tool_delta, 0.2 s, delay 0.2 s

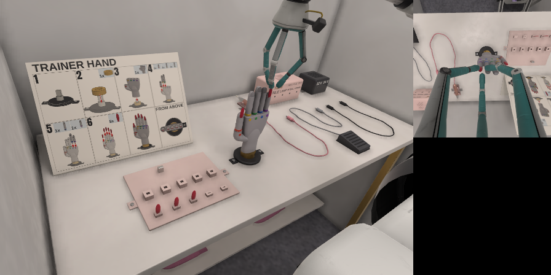R 206 266 676, -2 100 2, -100 -2 -1, 15, tips 0 -14 200, 12 7 199, -12 7 199. Camera 525, 5 56 82, 100 -8 0

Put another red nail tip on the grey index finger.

R594528518501501499500t500500500i500500500m499500500
